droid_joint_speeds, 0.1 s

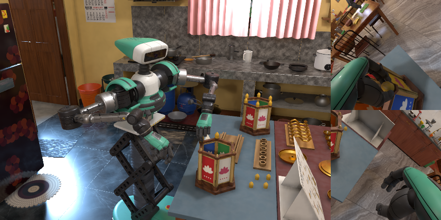R joints 102 104 -89 122 91 -62 3, 397 -401 331, 0 0 -100, 96 26 0, 34, tips 15 22 124, 24 71 125, 6 71 125, -10 40 66, -21 39 60. L joints 80 44 -83 117 84 -55 -10, 391 -3 244, 4 1 -100, -17 98 0, 17, tips 15 -30 125, 21 -61 126, 4 -62 126, -10 -40 66, -21 -39 59. Torso joints 318. Base. Camera 1003 -1281 1031, -50 76 -40, 84 54 -2

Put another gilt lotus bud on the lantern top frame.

[0.00, 0.00, 0.00, 0.00, 0.00, 0.00, 0.00, 0.64, 0.000, 0.000, 0.000, 0.000, 0.000, 0.000, 0.000, 0.000, 0.000, 0.000, 0.000, 0.000, 0.000, 0.000, 0.000, -0.01, -0.01, -0.01, -0.01, -0.01, 0.01, 0.00, 0.82, 0.000, 0.023, 0.000, 0.001, -0.019, 0.000, 0.000, -0.020, -0.001, 0.000, 0.000, 0.000, 0.000, 0.000, 0.000, 0.000, 0.000, 0.000, 0.00]
